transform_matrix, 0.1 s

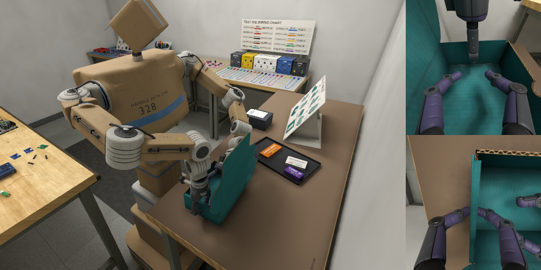R 414 -147 35, 0 2 -100, -4 100 2, 3, tips 0 -11 142, 0 9 142. L 412 -68 54, 4 -88 -46, -100 -4 0, 44, tips 0 30 146, 0 -30 147. Base. Camera 751 -546 719, -52 66 -55, 80 59 -5
right matrix: -0.999 -0.045 0.003 0.414 -0.045 0.999 0.017 -0.147 -0.004 0.017 -1.000 0.035; gripper: 0.003; thumb: 0.000 -0.011 0.142; index: 0.000 0.009 0.142
left matrix: 0.018 -0.999 0.036 0.412 -0.464 -0.041 -0.885 -0.068 0.886 -0.001 -0.464 0.054; gripper: 0.044; thumb: 0.000 0.030 0.146; index: 0.000 -0.030 0.147
base: 0.000 0.000 0.000

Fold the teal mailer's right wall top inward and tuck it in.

right matrix: -0.999 -0.045 0.001 0.413 -0.045 0.999 0.021 -0.146 -0.002 0.021 -1.000 0.028; gripper: 0.001; thumb: 0.000 0.004 0.135; index: 0.000 -0.015 0.129
left matrix: 0.021 -0.999 0.045 0.414 -0.481 -0.049 -0.875 -0.104 0.877 -0.004 -0.481 0.033; thumb: 0.000 0.031 0.146; index: 0.000 -0.030 0.146
